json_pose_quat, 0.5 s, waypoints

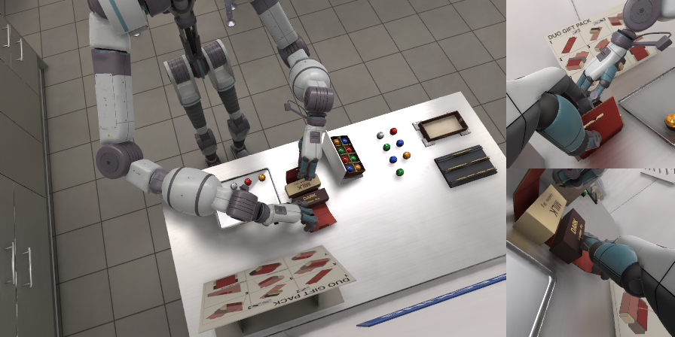R 772 8 11, 37 7 -93, 30 94 19, 0, tips 80 119 98, 33 100 129, 7 105 137. L 615 128 77, 22 -32 -92, -87 36 -33, 20, tips 21 -37 153, 30 -78 154, 6 -78 154. Camera 1008 -185 1218, -38 13 -91, 45 89 -6
{"right": {"position": [0.772, 0.008, 0.011], "rotation": [0.180, 0.166, 0.967, 0.067], "gripper": 0.000, "thumb": [0.080, 0.119, 0.098], "index": [0.033, 0.100, 0.129], "middle": [0.007, 0.105, 0.137]}, "left": {"position": [0.615, 0.128, 0.077], "rotation": [0.005, -0.531, 0.824, -0.197], "gripper": 0.020, "thumb": [0.021, -0.037, 0.153], "index": [0.030, -0.078, 0.154], "middle": [0.006, -0.078, 0.154]}}

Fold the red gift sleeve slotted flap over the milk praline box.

{"right": {"position": [0.773, 0.005, 0.001], "rotation": [0.193, 0.161, 0.967, 0.047], "thumb": [0.090, 0.109, 0.104], "index": [0.033, 0.101, 0.130]}, "left": {"position": [0.575, 0.132, 0.113], "rotation": [0.010, -0.530, 0.825, -0.196], "gripper": 0.013, "index": [0.030, -0.070, 0.154], "middle": [0.006, -0.069, 0.154]}}
